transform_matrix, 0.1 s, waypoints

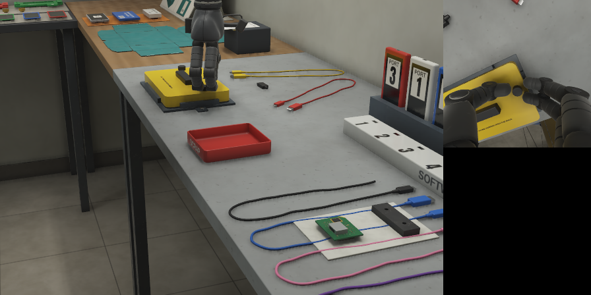R 535 -589 891, -1 1 -100, -96 -29 1, 20, tips 0 -22 159, 15 20 160, -15 21 161. Base. Camera -637 -1195 1278, 83 41 -37, 44 -90 -1
matrix: 0.288 -0.958 -0.009 0.535 -0.958 -0.288 0.006 -0.589 -0.009 0.007 -1.000 0.891; gripper: 0.020; thumb: 0.000 -0.022 0.159; index: 0.015 0.020 0.160; middle: -0.015 0.021 0.161
base: 0.000 0.000 0.000

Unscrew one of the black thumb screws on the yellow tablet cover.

matrix: -0.154 -0.988 -0.007 0.532 -0.988 0.154 0.010 -0.589 -0.009 0.008 -1.000 0.891; gripper: 0.021; index: 0.015 0.019 0.159
